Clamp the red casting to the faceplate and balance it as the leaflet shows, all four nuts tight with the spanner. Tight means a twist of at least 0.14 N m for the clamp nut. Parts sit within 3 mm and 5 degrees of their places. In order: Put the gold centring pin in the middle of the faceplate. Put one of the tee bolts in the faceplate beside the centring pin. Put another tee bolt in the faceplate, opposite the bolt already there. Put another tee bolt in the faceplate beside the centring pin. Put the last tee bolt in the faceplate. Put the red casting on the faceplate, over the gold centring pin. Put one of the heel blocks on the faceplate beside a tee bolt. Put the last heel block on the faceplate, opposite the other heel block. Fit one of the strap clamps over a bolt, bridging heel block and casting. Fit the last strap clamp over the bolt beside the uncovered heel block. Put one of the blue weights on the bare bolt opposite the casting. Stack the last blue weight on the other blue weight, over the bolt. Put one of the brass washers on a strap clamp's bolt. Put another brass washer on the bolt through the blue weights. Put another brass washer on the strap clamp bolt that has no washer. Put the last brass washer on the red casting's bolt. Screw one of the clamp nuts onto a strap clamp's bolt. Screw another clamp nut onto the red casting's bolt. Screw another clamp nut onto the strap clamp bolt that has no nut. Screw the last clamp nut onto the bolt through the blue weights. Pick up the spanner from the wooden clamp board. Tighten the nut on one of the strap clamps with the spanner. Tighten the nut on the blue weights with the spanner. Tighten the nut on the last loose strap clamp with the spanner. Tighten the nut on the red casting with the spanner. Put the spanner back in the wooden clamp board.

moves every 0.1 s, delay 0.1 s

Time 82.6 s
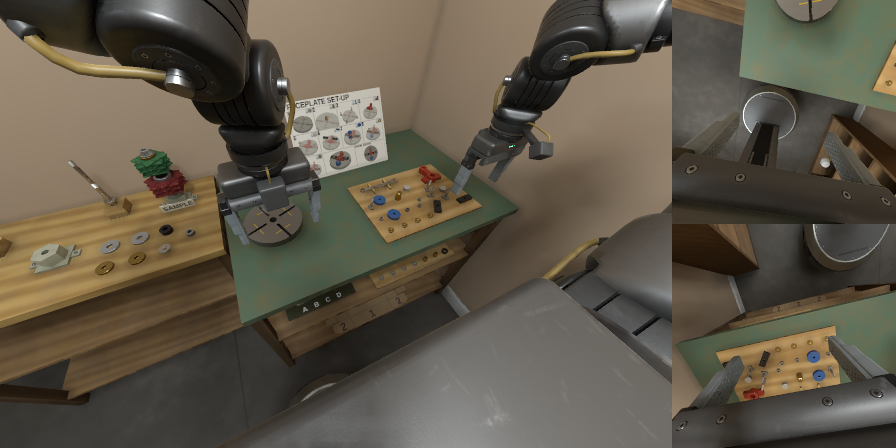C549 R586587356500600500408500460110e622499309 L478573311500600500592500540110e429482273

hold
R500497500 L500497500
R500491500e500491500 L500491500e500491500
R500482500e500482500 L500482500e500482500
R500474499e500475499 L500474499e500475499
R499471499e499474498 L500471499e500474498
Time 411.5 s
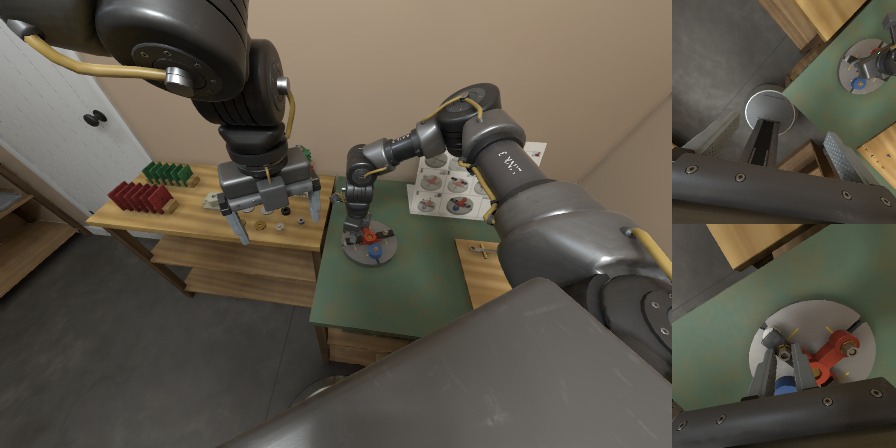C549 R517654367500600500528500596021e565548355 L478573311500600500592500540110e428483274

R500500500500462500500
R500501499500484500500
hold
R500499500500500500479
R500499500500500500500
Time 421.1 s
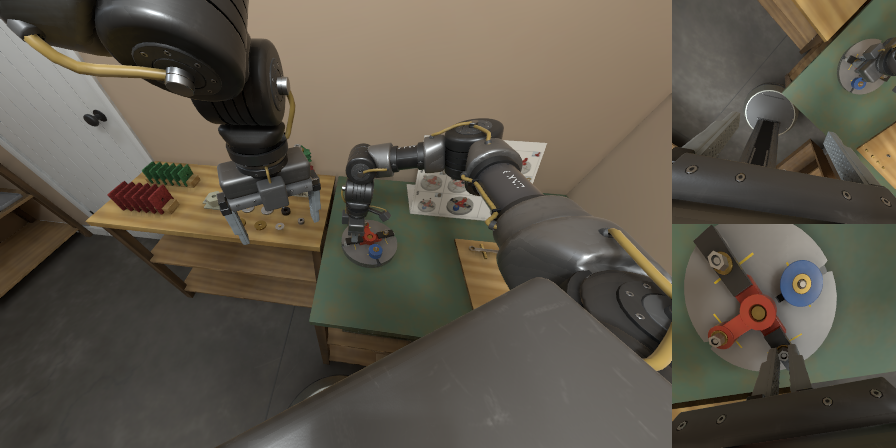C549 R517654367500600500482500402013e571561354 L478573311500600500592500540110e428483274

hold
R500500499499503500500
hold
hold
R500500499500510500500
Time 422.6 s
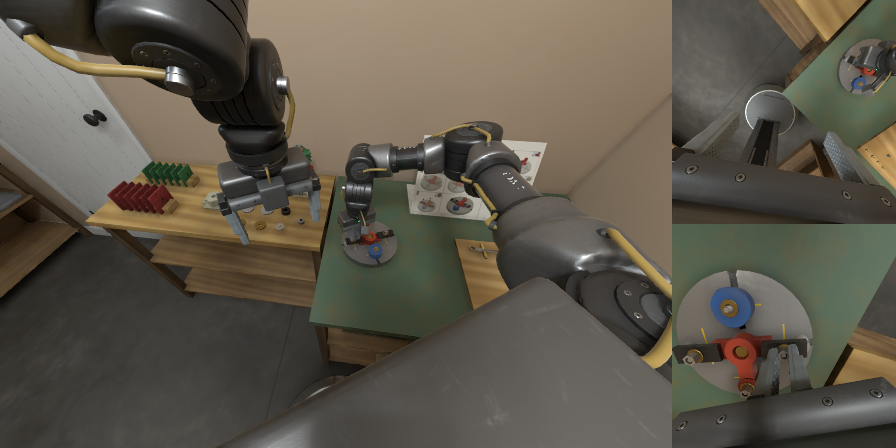C549 R517654367500600500406500465013e571563354 L478573311500600500592500540110e428483274

R500500500500498500500
hold
hold
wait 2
R500500499500500500511
hold
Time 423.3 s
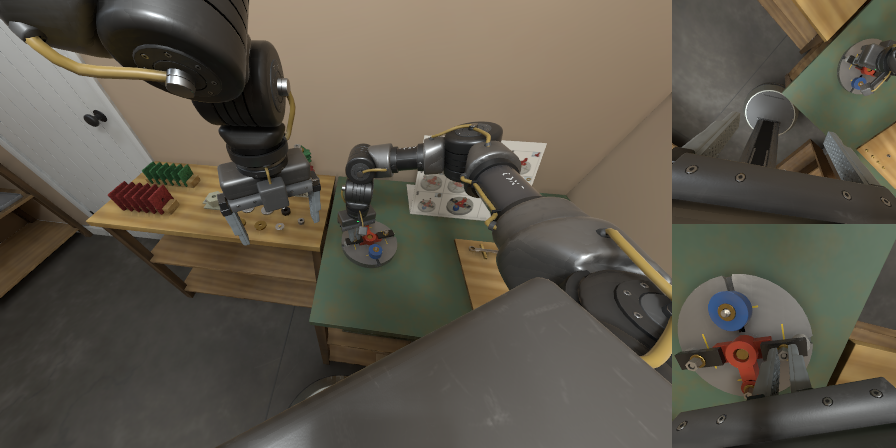C549 R517654367500600500405500467013e571563354 L478573311500600500592500540110e428483274

hold
R500499500
hold
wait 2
R500493500e500492501
R501486500e503484501
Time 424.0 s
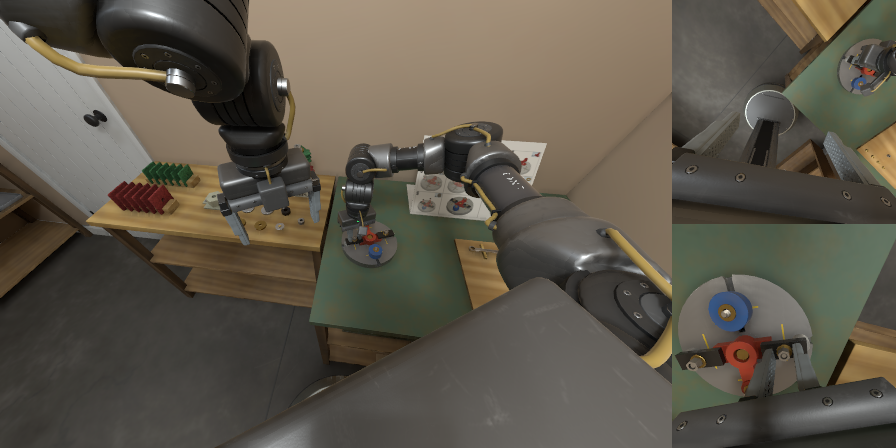C549 R517654367500600500405500467024e571563354 L478573311500600500592500540110e428483274

R506479497500497500500e507479501
R515477494500494500500e516475499
R530483488500488500500e529477496
R544492483500483500500e543485490
R551498480499480500500e549493487
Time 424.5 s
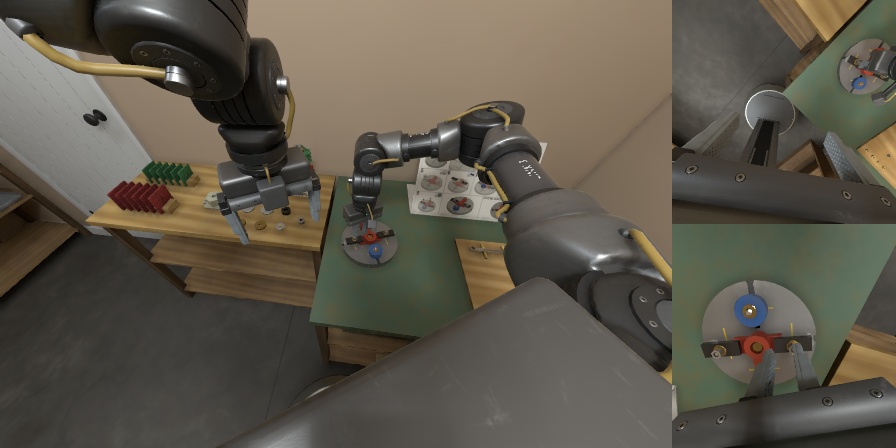C549 R523645365500600501408500460024e578552354 L478573311500600500592500540110e429483274

R553500480499480500500e551497483
R552500480500480500500e551498480
R552500479500480500500
R551499480500480500500
R552500480500480500500
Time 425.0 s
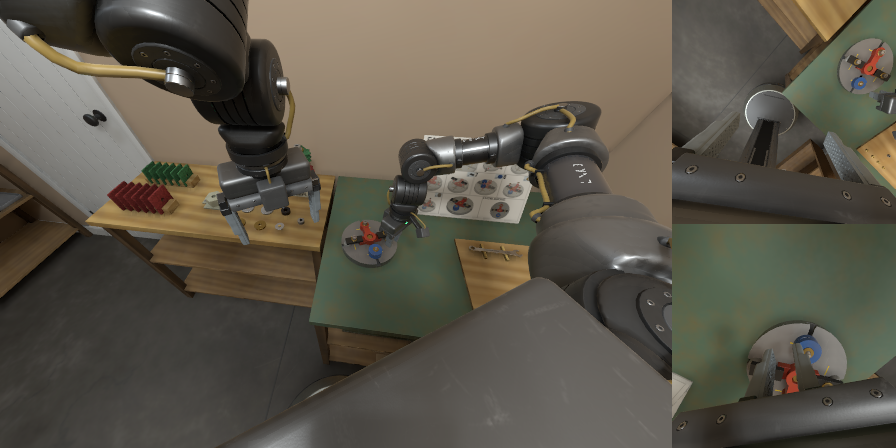C549 R546645356500600500425500434024e602550345 L478573311500600500592500540110e428483274

R552500480500480500500
R552500480500480499500
R552500479499480499500
R551500480500480500500
R550500480500480500500
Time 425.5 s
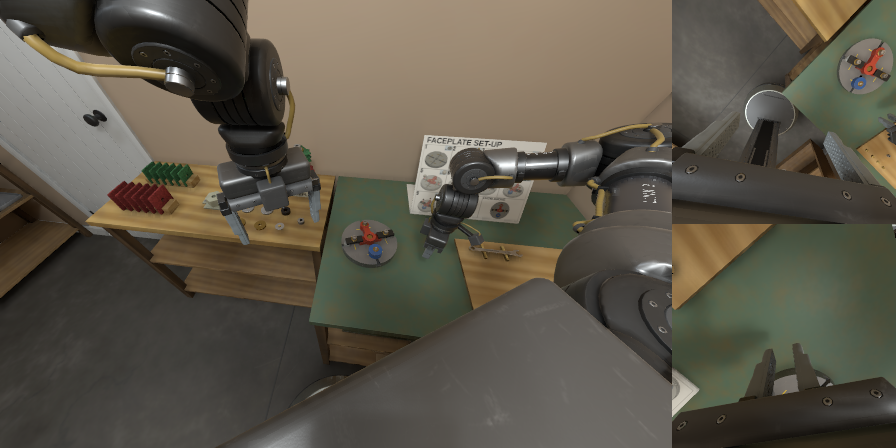C549 R574645345500600500455500411024e626552327 L478573311500600500592500540110e428483274

R552500480500480500500
R552500480500480499500
R551500480500480499500
R551500480500480500500
R551500479500480500500
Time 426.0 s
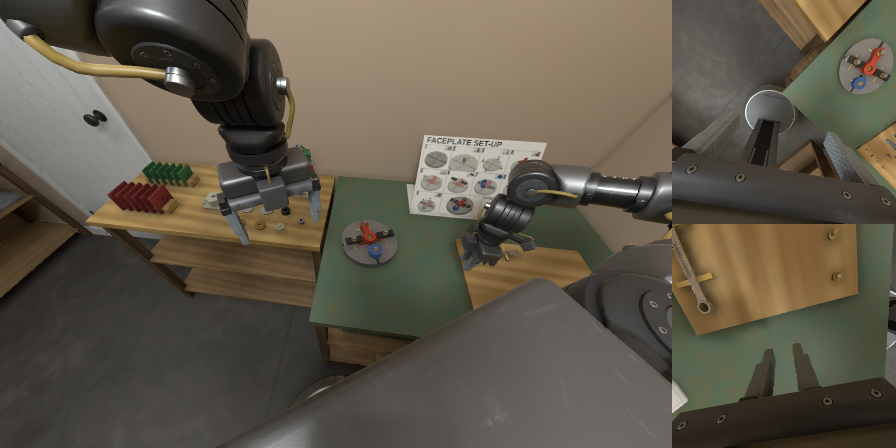C549 R600645335500600500488500401024e644554301 L478573311500600500592500540110e428483274

R551500480500480500500e516497452
R552500480500480499500e512488457
R552501480500480499500e509485460
R550505481500481499500
R543517484500485500500
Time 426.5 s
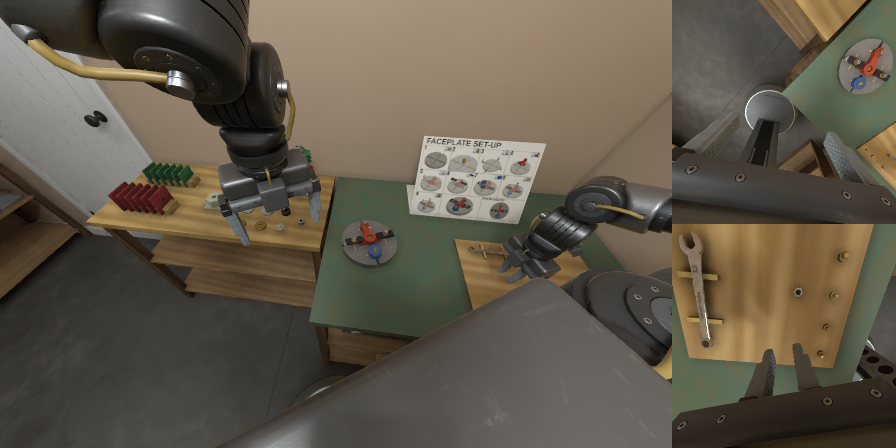C549 R626646325500600500521500402024e652552277 L478574311500600500592500540110e428483274

R534527487500489500500
R522531492500493500500
R510527496
R502516499501499499500
Re501504500
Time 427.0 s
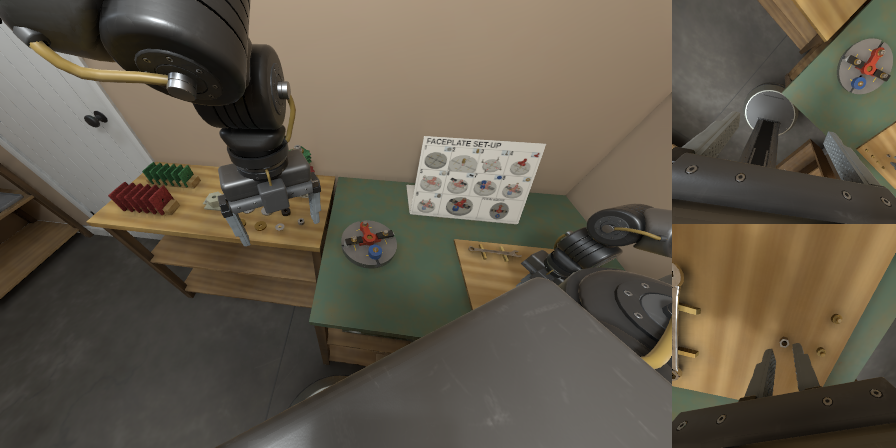C549 R640657320499600499538500407024e653551273 L478574311500600500592500540110e428483274

hold
R500499499500500500500
hold
hold
hold
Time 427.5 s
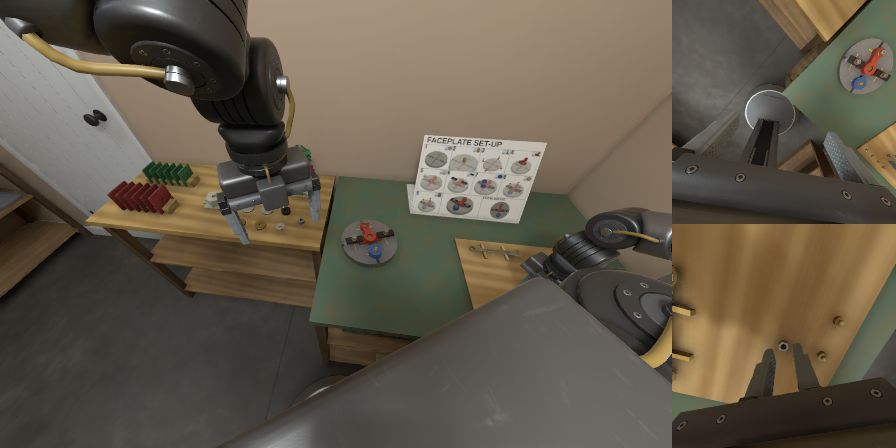C549 R641658320500600500538500408024e653551273 L478573311500600500592500540110e428483274

hold
R499500500
hold
R499500501
hold
hold
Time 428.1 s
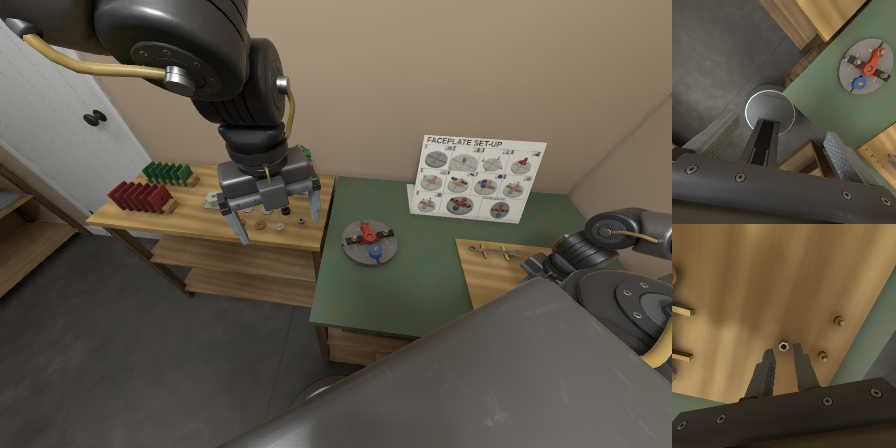C549 R640658320500600500538500408024e653551273 L478573311500600500592500540110e428483274

hold
R500506500
R500513500
R500515500
R500512500
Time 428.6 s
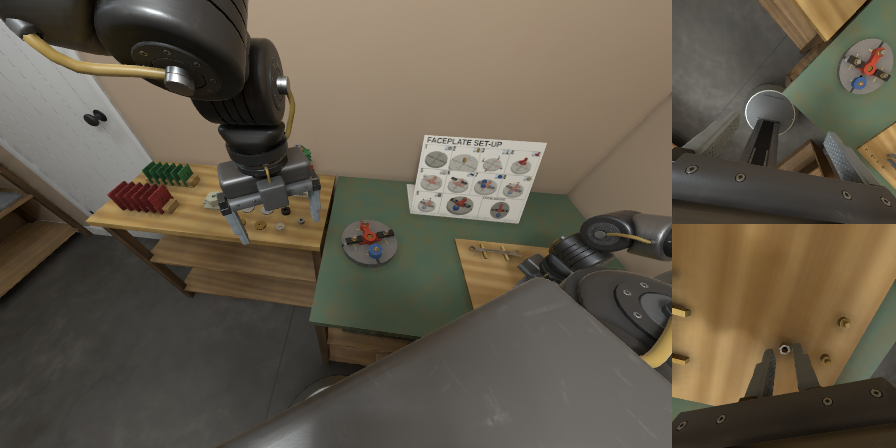C549 R640662320500600500538500408024e653552275 L478573311500600500592500540110e428483274

R500507500
hold
R500500499
hold
R500500500500500500476
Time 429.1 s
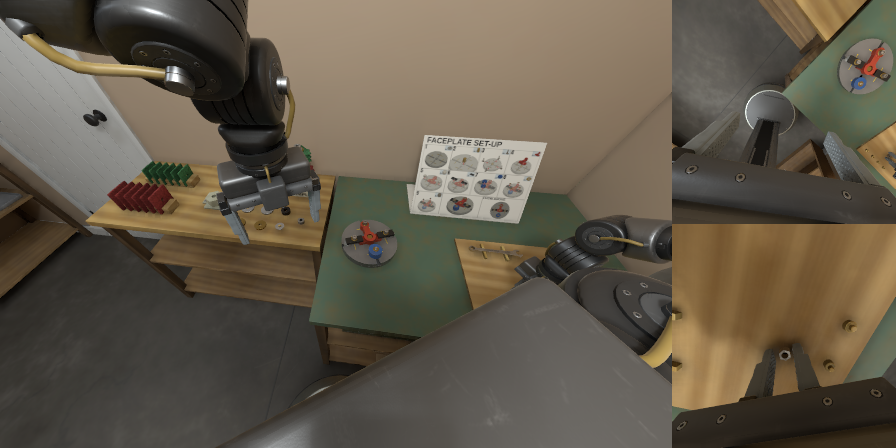C549 R640664320500600500538500408024e652552277 L478573311500600500592500540110e428483274

R500500500
hold
hold
hold
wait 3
R500497500
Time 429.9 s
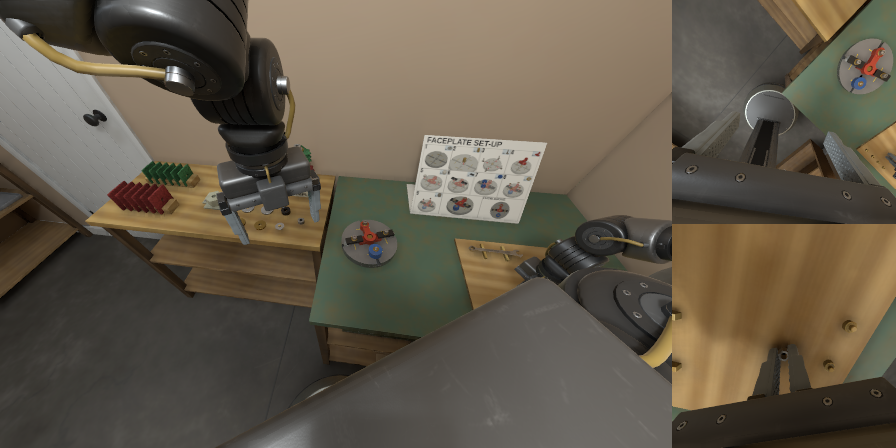C549 R640664320500600500538500408012e652552277 L478573311500600500592500540110e428483274

R500492500
R499484500
R497477500500499500500
R493472502500497500500e502497488
R489471503500495500500
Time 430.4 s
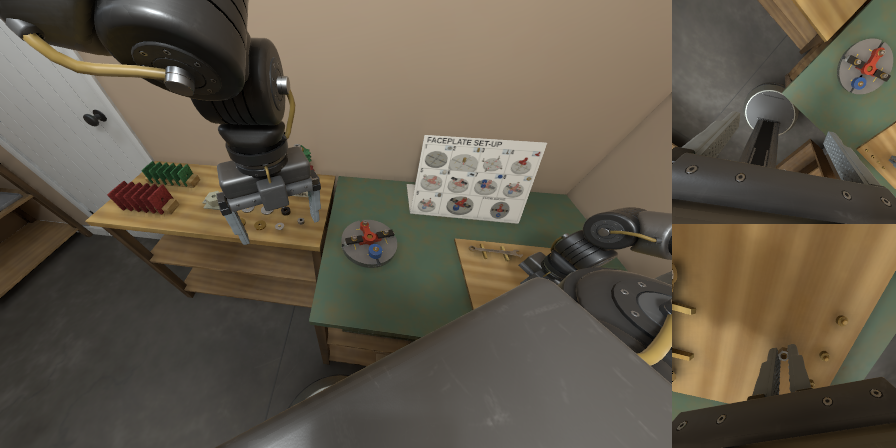C549 R640657320500600500539500408012e653551274 L478573311500600500592500540110e428483274

R482474506500492500500
R475478508500489500500
R468484511500486500500
R464490512499484500500
R460495513499481500500
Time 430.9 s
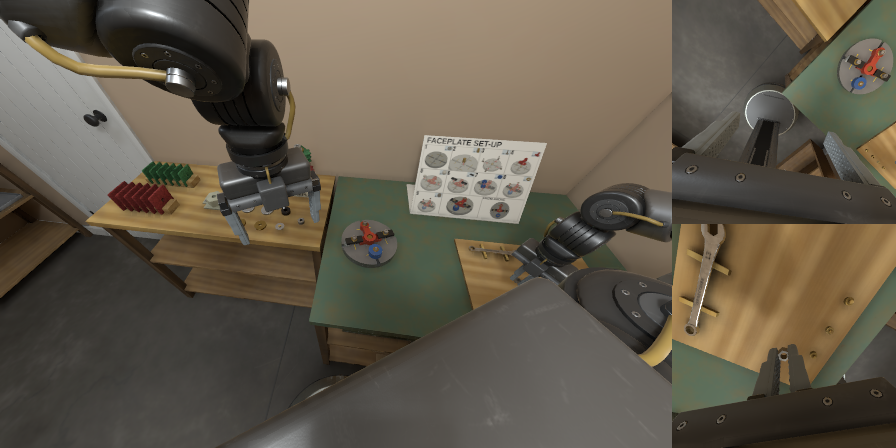C549 R629646324500600501555500416012e653550274 L478573311500600500592500540110e428483274

R460498514500480500500
R460500513500480500500
R459500513500480501500
R458500513500479501500
R459500514500480500500
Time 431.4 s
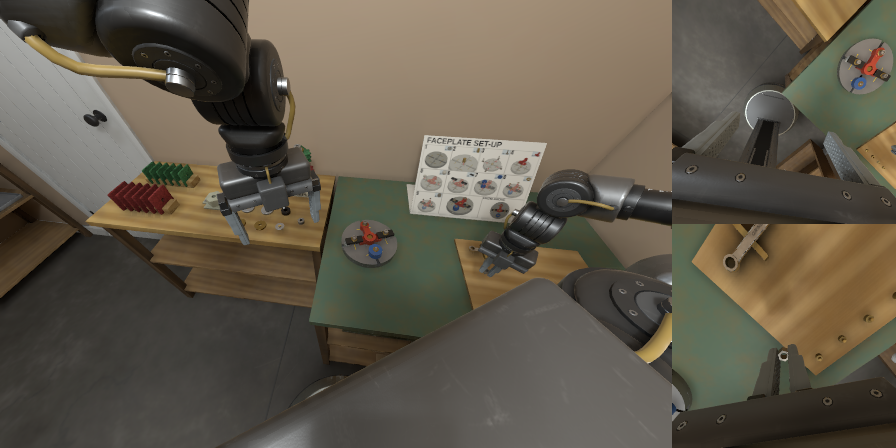C549 R608646331500600500580500440012e649551291 L478573311500600500592500540110e428483274

R459500514500480500500
R459500513500480500500
R459500513500479500500
R459500513500479500500
R459499514500480500500e473503539
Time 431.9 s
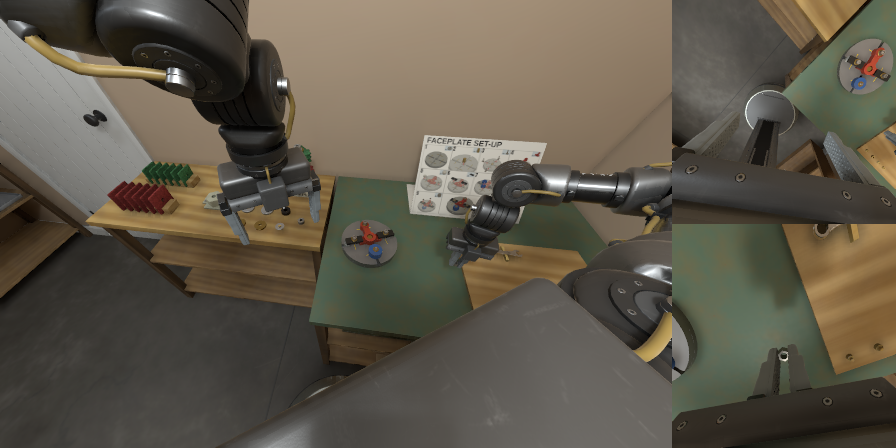C549 R590646337500600500595500467012e639555310 L478573311500600500592500540110e428483274

R459499513500480500500
R459499514500480500500
R459500513500480500500
R459500513500480501500e464498533
R459500513500480501500e462492532
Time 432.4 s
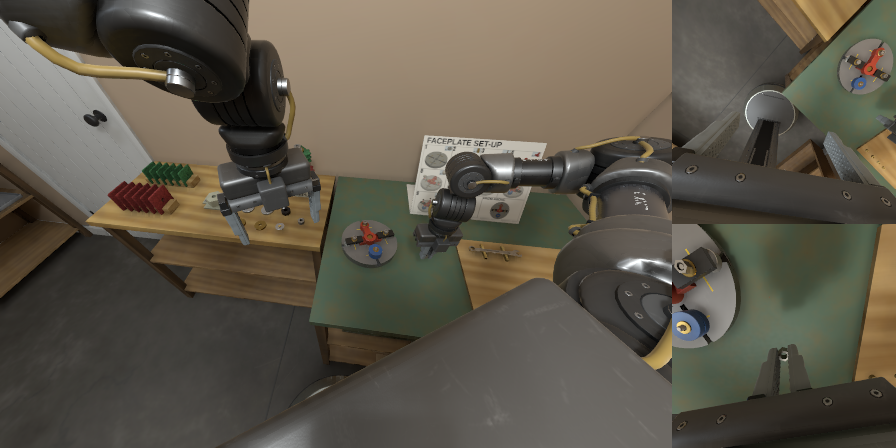C549 R568646344500600500600500505012e624557329 L478573311500600500592500540110e428483274

R459499514500479500500e460489531
R459499514500479500500e459492528
R459500513500480500500e459495525
R460500513500480500500
R463502512500481500500
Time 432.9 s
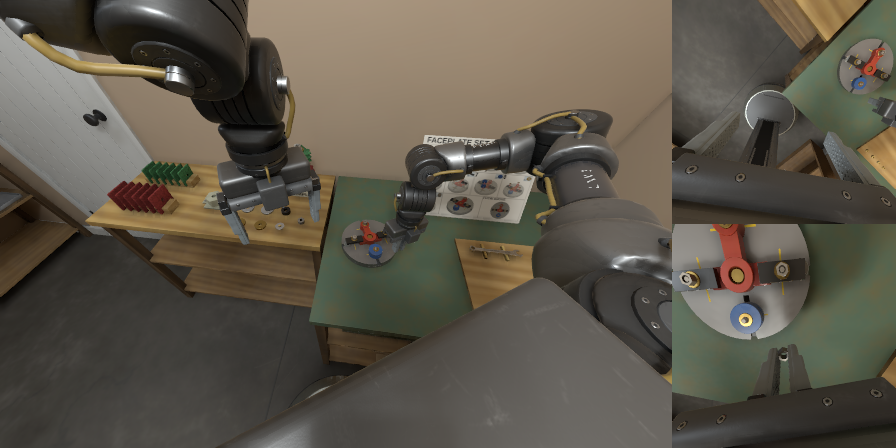C549 R548645351500600499592500540012e605552343 L478573311500600500592500540110e428482274

R467503511501482501500
R478510507500487501500
R488513504500493500500
R496511501
hold
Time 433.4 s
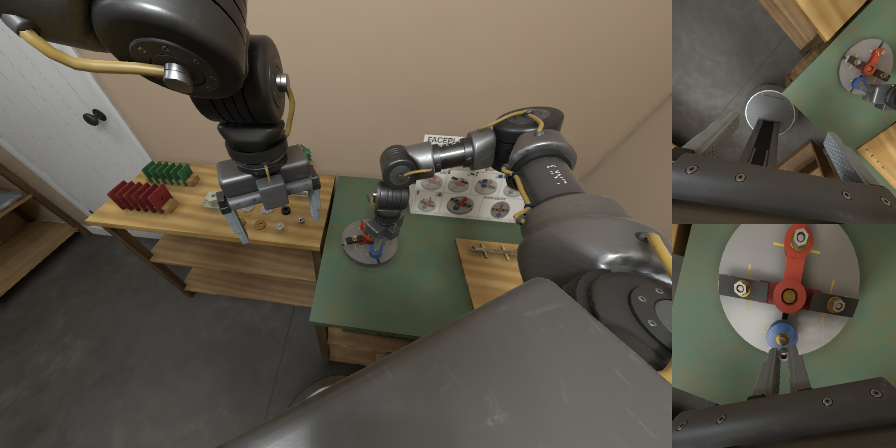C549 R536649355500600499581500559012e591554350 L478573311500600500592500540110e428482273

hold
hold
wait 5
R500500500
R499501502
R498503504
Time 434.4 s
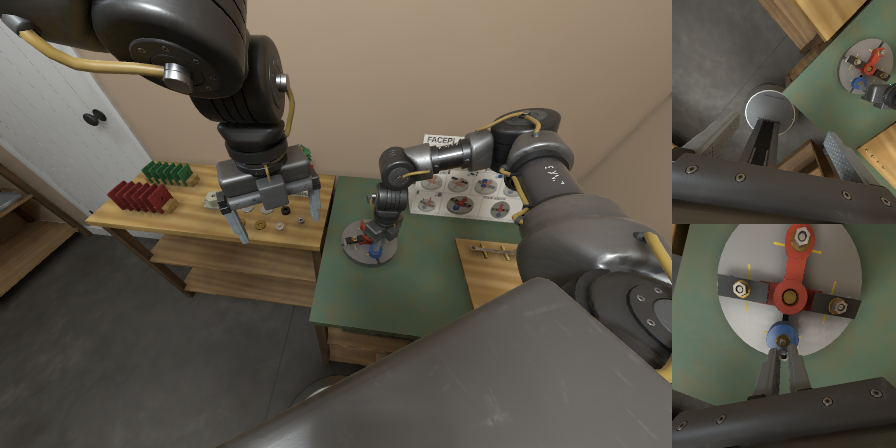C549 R536650355500600500581500559012e590555350 L478573311500600500592500540110e428483274

R497503504
R497503503
R498503501
R499503500
R500503500
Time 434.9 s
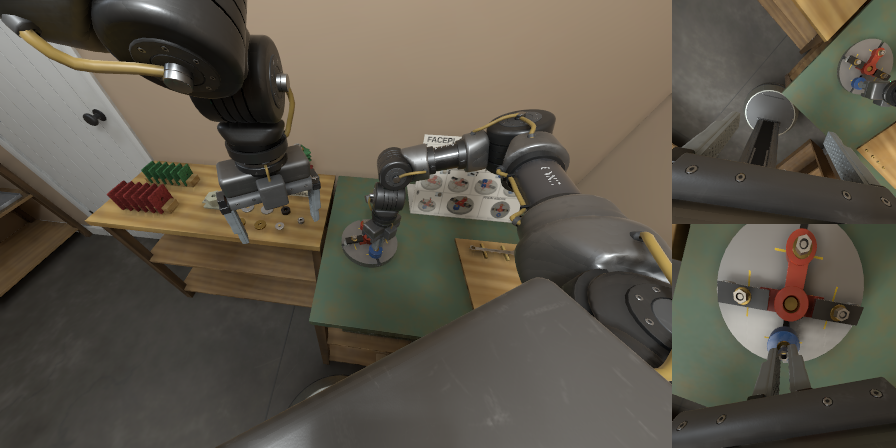C549 R535651356500600500581500559012e589556350 L478573311500600500592500540110e428483273

R500503500
R500503500
R500502500
hold
hold
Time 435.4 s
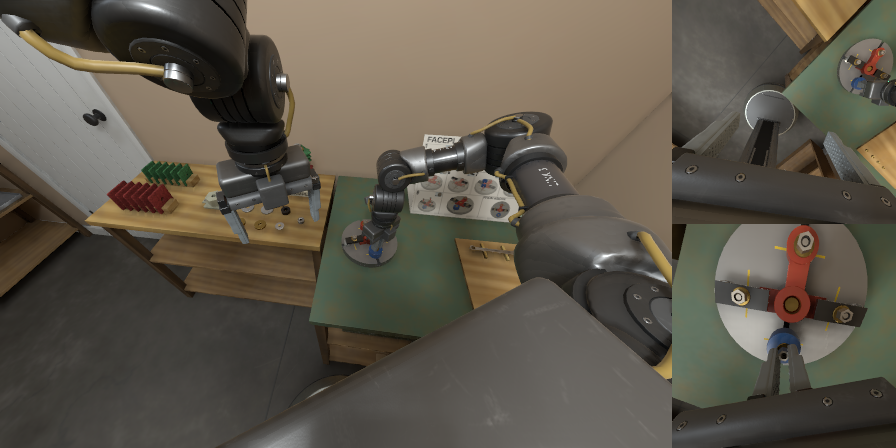C549 R535652356500600500581500559012e589557350 L478573311500600500592500540110e428483273

R501501500501521500500
R501501500501543500500
R501501500500555500500e502503499
R501501500500557500500
R501501500500557500500
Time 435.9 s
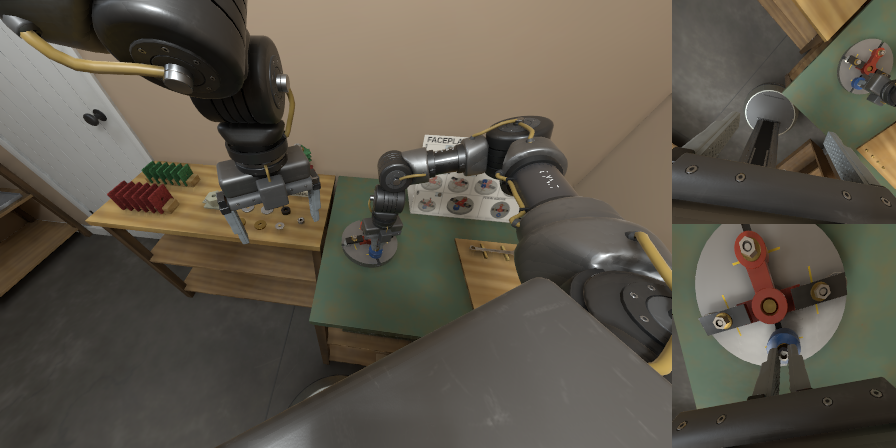C549 R535653357499600500600501508012e590558350 L478573311500600500592500540110e428483274

R501501500500557499500
R501501500500556499500
R501501500500557499500e498497501
R501501500500557499500e496493502
R501501500500557499500
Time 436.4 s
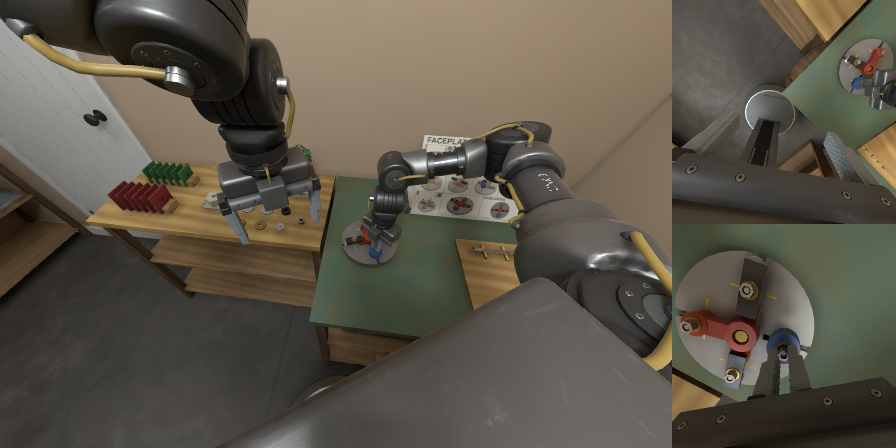C549 R535653357500600500562500422012e590561350 L478573311500600500592500540110e428483274

R501501500500557499500
R501501500500556500500
R501501500500556500500e498496501
R501501500500557499500
R501501500500557499500e498498501
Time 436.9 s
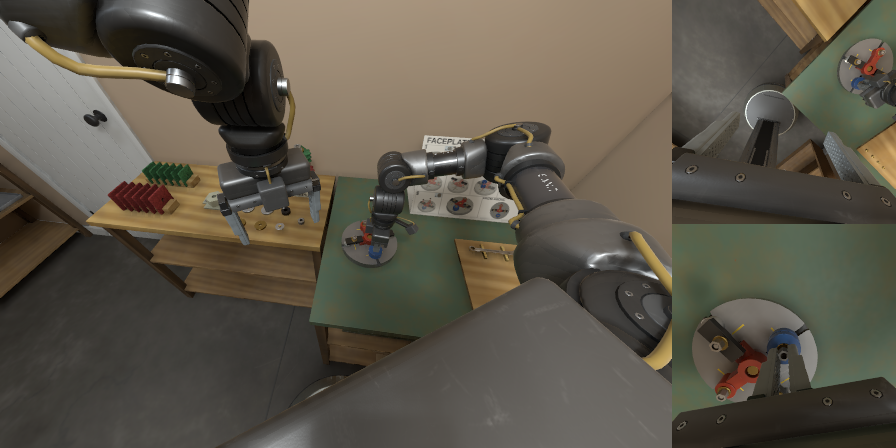C549 R535654357500600500471500404012e590561350 L478573311500600500592500540110e428483274

R501501500500554499500
R501500500500535500500
R501500499500515500500
hold
hold
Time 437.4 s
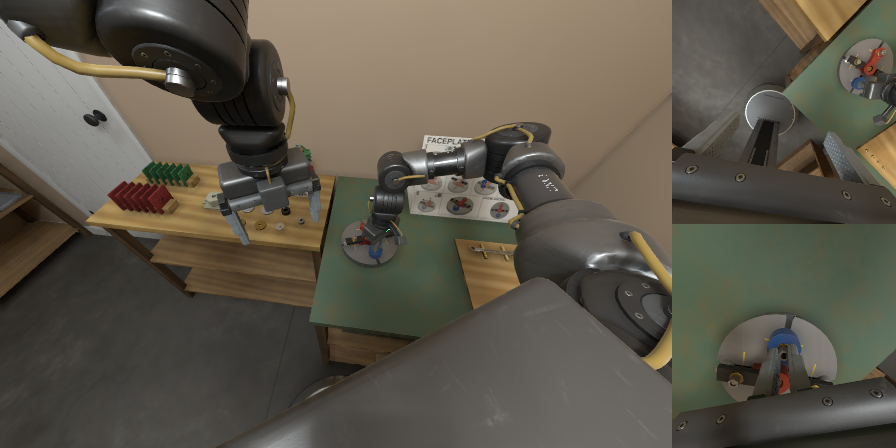C549 R535653357500600500421500438012e590561349 L478573311500600500592500540110e428483274

hold
R501501500500500499510
R501501500500500499509
hold
R500500500
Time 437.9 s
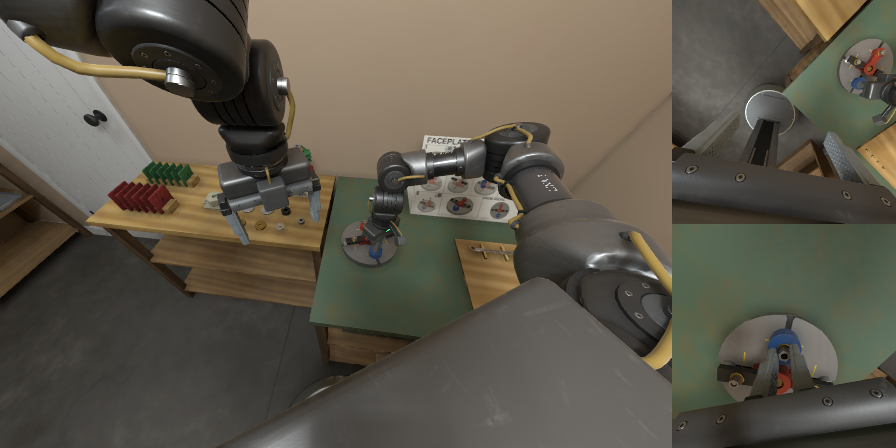C549 R535654357500600500421500439021e590561350 L478573311500600500592500540110e428483274

R499499500500487500500
R499499500500465500500e499494501
R500500500500447500500
R499499500500440500500
R500500500500439500500
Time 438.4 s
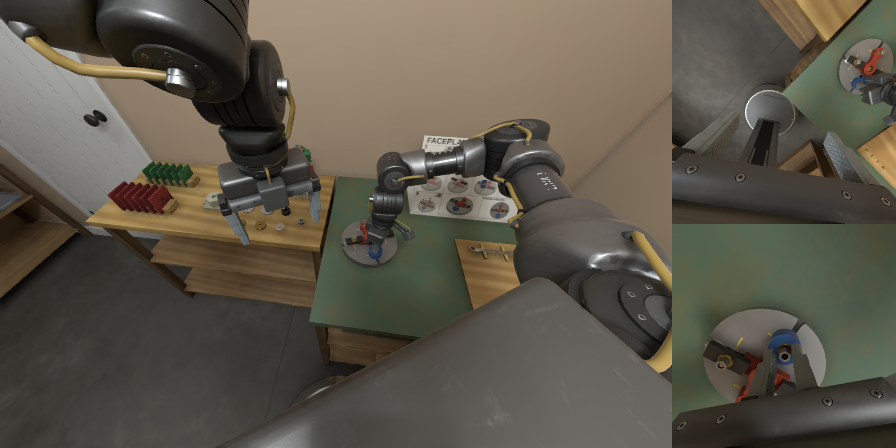C549 R535654357501600500460500408021e589560350 L478573311500600500592500540110e428483274

R500500500500439500500e499493501
R500500500500439500500
R499499500500438500500
R500500499500438500500e498494501
R500500500500439500500
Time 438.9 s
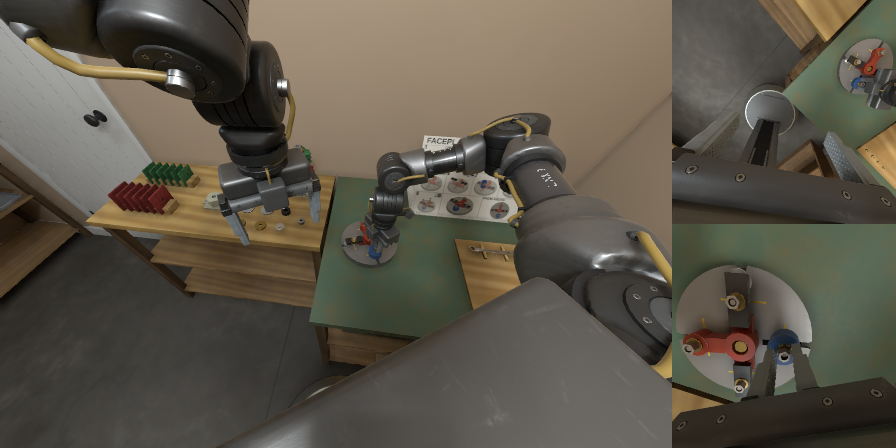C549 R535654357500600500560500420021e588557350 L478574311500600500592500540110e428483274

R500500500500440500500
R500500500500439500500e498492501
R500499500500439500500
R500499500500439500500
R500500499500439500500
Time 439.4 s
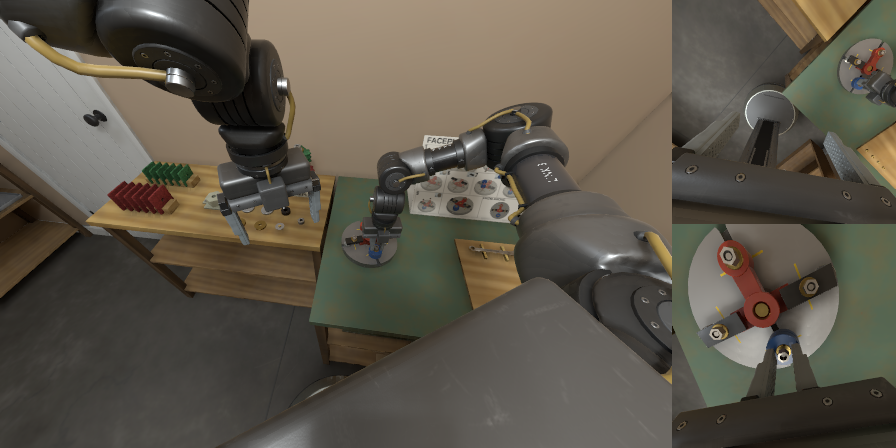C549 R535654357500600500600500501021e587553351 L478573311500600500592500540110e428483274

R500500500500439500500e496494501
R499499500500438500500
R499500500500439500500
R500500500500439500500e497493501
R500500500500438500500
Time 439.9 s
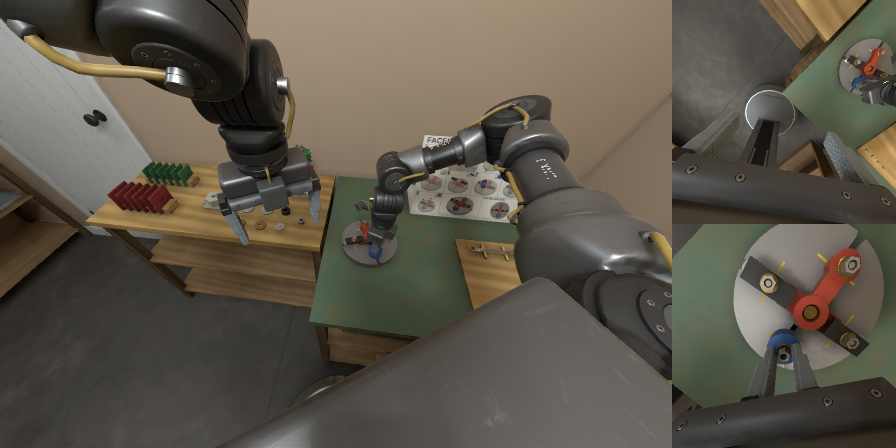C549 R535653357500600500540500591021e586551351 L478573311500600500592500540110e428483274

R500499499500451500500e501502500
R500499499500474500500
R501500500500492500500
hold
R500500500500500500479
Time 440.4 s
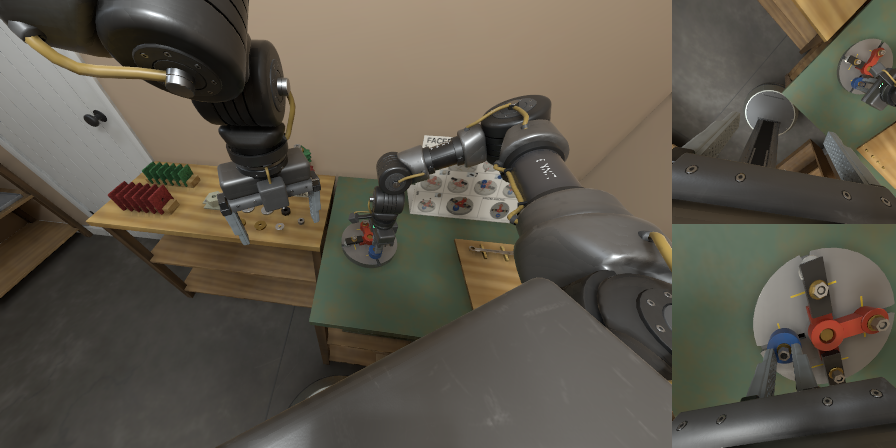C549 R535654356500600500486500599021e585551352 L478573311500600500592500540110e428483274

hold
hold
hold
hold
hold
R499500500500513500500
